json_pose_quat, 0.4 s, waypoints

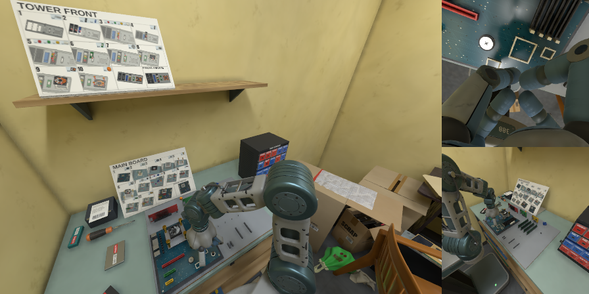R 337 18 83, 0 0 -100, -41 -91 0, 2, tips 0 -3 157, 19 0 130, 0 18 130, -13 0 130. Base. Camera 19 118 739, 76 -44 -48, -50 -87 0
{"arm": {"position": [0.337, 0.018, 0.083], "rotation": [0.002, 0.978, -0.209, -0.001], "gripper": 0.002, "thumb": [0.000, -0.003, 0.157], "index": [0.019, 0.000, 0.130], "middle": [0.000, 0.018, 0.130], "ring": [-0.013, 0.000, 0.130]}, "base": [0.000, 0.000, 0.000]}

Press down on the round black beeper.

{"arm": {"position": [0.335, 0.015, 0.083], "rotation": [0.002, 0.977, -0.213, -0.001], "gripper": 0.003, "thumb": [0.000, -0.001, 0.156], "index": [0.021, 0.000, 0.124], "middle": [0.000, 0.021, 0.124], "ring": [-0.021, 0.000, 0.125]}}
